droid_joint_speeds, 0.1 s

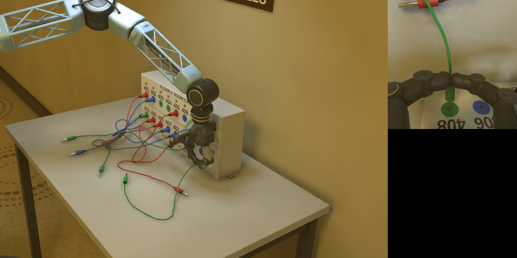R joints -2 73 -50 76 -117 -63 20, 792 -310 68, 1 10 -99, -16 98 10, 0, tips 0 -14 158, 30 126 155, 0 7 160, -30 126 155. Torso joints 663. Base. Camera 136 -1589 888, 40 81 -43, 90 -43 3

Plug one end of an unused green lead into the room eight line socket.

[0.05, -0.13, 0.15, 0.24, 0.32, 0.28, -0.35, 1.00, 0.000, 0.000, 0.000, 0.000, 0.000, 0.000, 0.000, 0.000, 0.000, 0.000, 0.000, 0.000, 0.000, 0.000, 0.000, 0.00]
